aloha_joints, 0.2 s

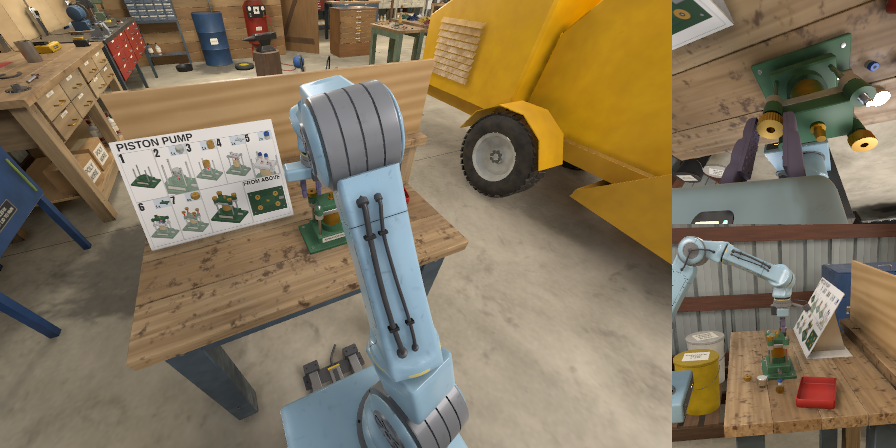R joints -14 25 -22 91 -12 77 152, 570 -16 152, 0 0 -100, -8 -100 0, 27. Torso joints 380. Base. Camera 17 153 573, 67 -28 -69, -38 -92 0
[-0.239, 0.439, -0.385, 1.594, -0.201, 1.346, 2.653, 0.37, 0.380, 0.000, 0.000, 0.000]

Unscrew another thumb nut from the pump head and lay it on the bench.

[-0.163, 0.443, -0.277, 1.570, -0.249, 1.352, 2.225, 0.25, 0.380, 0.000, 0.000, 0.000]
